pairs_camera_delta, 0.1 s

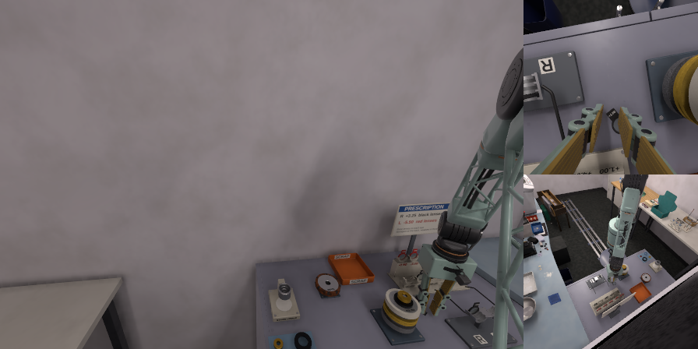R 609 482 769, 0 94 34, -98 -7 19, 30. Camera 757, 0 -94 -34

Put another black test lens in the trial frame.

position x=+0 y=+0 z=+0 rotation rx=+0.0 ry=-20.1 rz=-7.3
